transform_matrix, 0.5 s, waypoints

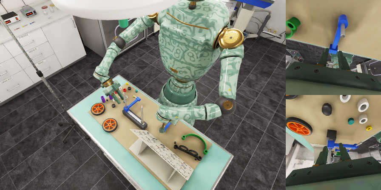R 526 -132 103, -3 68 -74, -93 -29 -22, 36. L 388 179 59, -50 -2 -87, 5 -100 0, 30. Base. Camera 878 424 958, -44 -44 -78, -69 73 -2
right matrix: 0.363 -0.931 -0.034 0.526 -0.678 -0.288 0.676 -0.132 -0.639 -0.222 -0.736 0.103; gripper: 0.036
left matrix: 0.864 0.050 -0.501 0.388 0.044 -0.999 -0.025 0.179 -0.502 0.000 -0.865 0.059; gripper: 0.030
base: 0.000 0.000 0.000

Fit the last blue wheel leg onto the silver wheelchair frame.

right matrix: 0.449 -0.893 -0.031 0.525 -0.684 -0.366 0.631 -0.134 -0.575 -0.263 -0.775 0.105
left matrix: 0.864 0.050 -0.501 0.388 0.044 -0.999 -0.025 0.179 -0.501 0.000 -0.865 0.059
